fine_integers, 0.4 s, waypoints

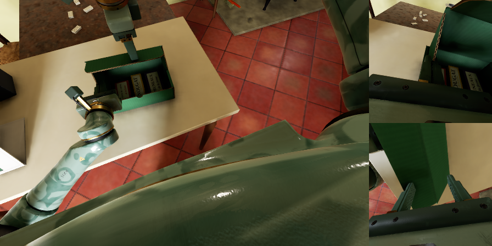R 521 -22 236, 16 -1 -99, 98 -7 16, 69. L 524 116 115, 96 -6 -28, -6 -100 1, 2. Base. Camera 128 -22 547, 36 -14 -92, -38 -93 0
52093,-2214,23598,22107,20564,1678,6908,52388,11591,11467,24754,-669,18565,158,0,0,0

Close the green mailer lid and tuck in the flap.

52574,-2238,19278,22733,21140,525,6925,52418,11590,11545,24805,-585,18444,0,-2,2,1
